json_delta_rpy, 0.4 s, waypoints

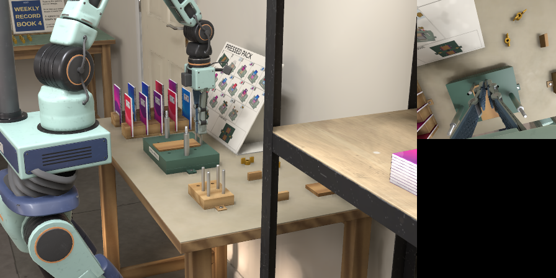R 450 89 96, 1 -1 -100, -13 -99 1, 6. Camera -421 -1491 662, 47 82 -32, 87 -49 0

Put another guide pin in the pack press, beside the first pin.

{"arm": {"position": {"x": -1.0, "y": 0.1, "z": -1.0}, "rotation": {"roll": 0.0, "pitch": 0.5, "yaw": 0.0}, "grip": 0.16}}
